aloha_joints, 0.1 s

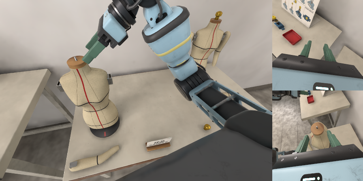R joints 94 14 -28 102 -101 98 -8, 515 -14 440, 15 74 -65, 98 -20 0, 62. L joints 89 72 -48 127 -142 88 67, 546 416 362, 76 33 -56, 39 -92 -2, 42. Torso joints 400. Base. Head -22 48. Camera 190 -29 602, 62 -25 -74, -37 -93 0
[1.547, 1.252, -0.841, 2.217, -2.481, 1.538, 1.168, 0.38, 1.643, 0.239, -0.490, 1.779, -1.758, 1.703, -0.146, 0.56, 0.400, 0.000, 0.000, 0.000, -0.381, 0.838]

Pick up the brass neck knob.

[1.547, 1.253, -0.841, 2.217, -2.481, 1.538, 1.168, 0.38, 1.569, 0.371, -0.488, 1.894, -1.712, 1.706, -0.098, 0.44, 0.400, 0.000, 0.000, 0.000, -0.378, 0.839]
